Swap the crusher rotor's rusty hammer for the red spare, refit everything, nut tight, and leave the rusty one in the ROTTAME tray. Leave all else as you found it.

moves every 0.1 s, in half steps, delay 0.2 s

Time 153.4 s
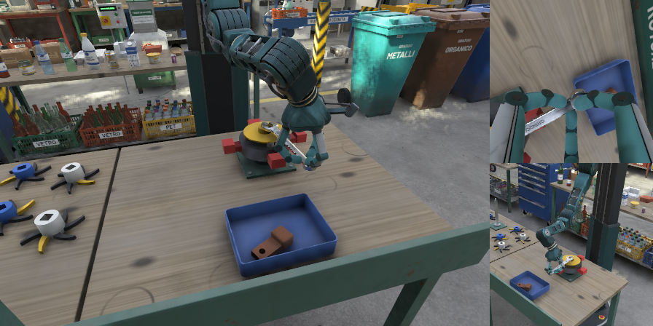C534 R534589379508599489438497422014t500483635i512507632m486508635e492528432

R491500513i491491492m516486483
R494500506t500513489i491491492m516486483
Ri491491492m516486483
Ri491491492m516486483
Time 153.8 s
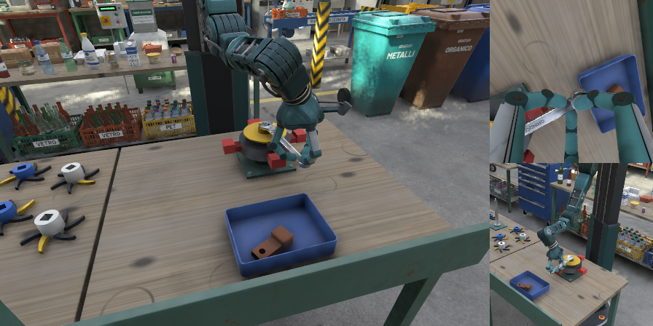C534 R532590382508599489438497422014t500483635i512507632m486508635e490530435

R500498500t500512490i491491492m516486483
Ri491491492m515486483
R494498498500502500500t500513489i491491492m515486483
R484498495500510500500i491491492m515486483
R471498492500518500500t500512490i491491492m515486483
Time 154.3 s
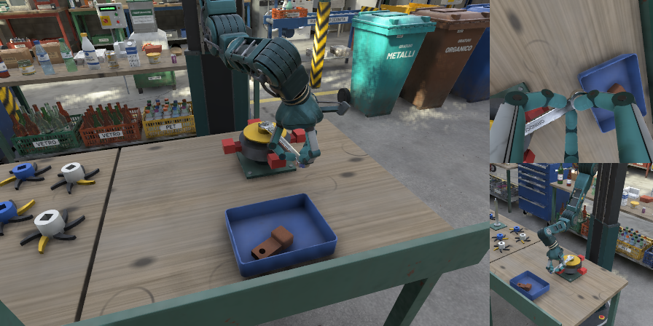C534 R531590382508599489437497422014t500483635i512507632m486508635e490531436

R455498487502528500500i491491492m515486483
R443498488502534500500t500513489i491491492m515486483
R439498490500536500500i491491492m515486483
R437500494500538502500i491491492m515486483
